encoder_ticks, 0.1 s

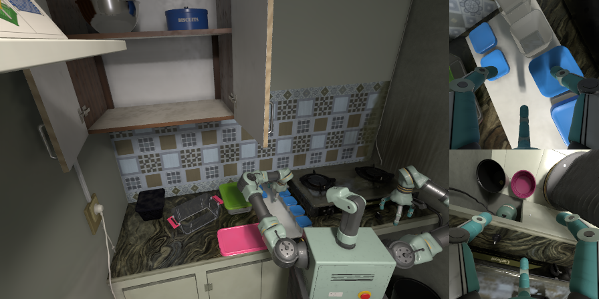R joints 138 77 -108 120 -120 141 81, 323 -401 1014, 0 0 -100, 0 100 0, 118, tips 0 -67 147, 58 34 146, -58 34 146. L joints 114 26 -115 93 -121 81 -28, 633 151 934, 48 9 -87, 26 -96 4, 99, tips 0 57 146, 49 -29 147, -50 -28 147. Torso joints 245. Base. Camera -636 398 1864, 90 6 -43, 4 -100 -4
3620,2919,816,3410,681,3648,2973,118,0,-67,147,58,34,146,-58,34,146,3345,2340,740,3101,670,2966,1726,99,0,57,146,49,-29,147,-50,-28,147,245,0,0,2048

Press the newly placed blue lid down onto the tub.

3619,2917,815,3407,681,3647,2972,118,0,-68,146,58,33,146,-58,33,146,3348,2325,729,3086,684,2984,1700,99,0,57,147,50,-29,147,-50,-29,147,245,0,0,2048
